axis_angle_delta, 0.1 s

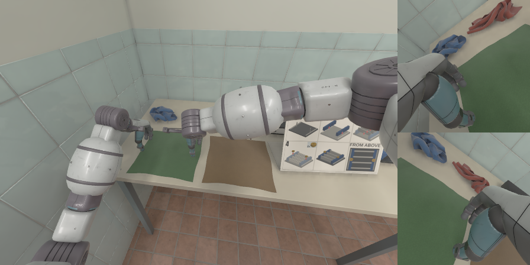R 729 79 57, -1 0 -100, 100 -6 -1, 60, tips 21 18 153, 30 98 154, 6 98 154. L 748 329 48, -1 0 -100, -100 6 1, 60, tips 21 -18 153, 30 -99 155, 6 -98 154. Base. Head 6 40. Camera 211 9 588, 76 7 -64, 10 -100 0

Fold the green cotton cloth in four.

right position: 0.3 0.4 -0.6; rotation: 0.08 -0.52 -0.85 0.8; gripper: 6.0; thumb: 0.0 0.0 0.0
left position: -0.1 0.1 0.0; thumb: 0.0 0.1 0.0; index: 0.0 0.0 0.0; middle: 0.0 0.0 0.0
base: 0.0 0.0 0.0
